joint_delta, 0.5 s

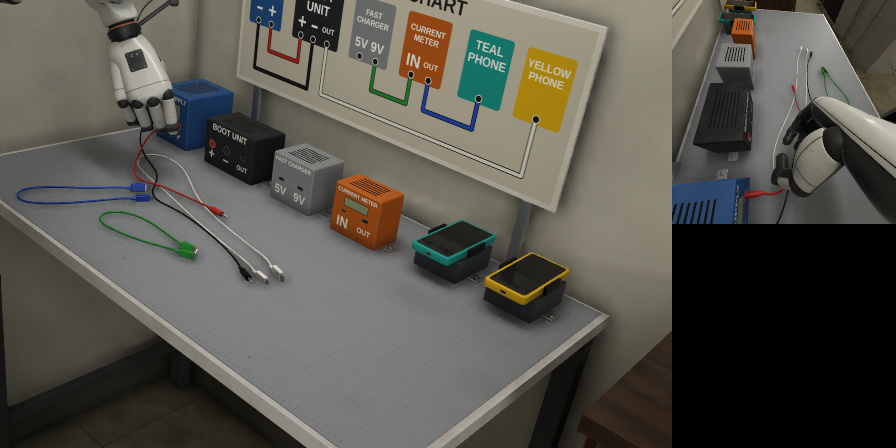R joints -55 50 58 -57 97 135, 582 507 88, 39 25 -88, -4 -95 -29, 7, tips 24 46 155, 25 88 157, 9 61 105, -14 57 93, -31 55 85. Torso joints 460. Base. Camera 128 -1012 674, 45 78 -44, 89 -44 14

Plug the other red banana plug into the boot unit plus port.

R533543437415707509499t500500500i500500500m500500500r500500499l500500500 B500500500
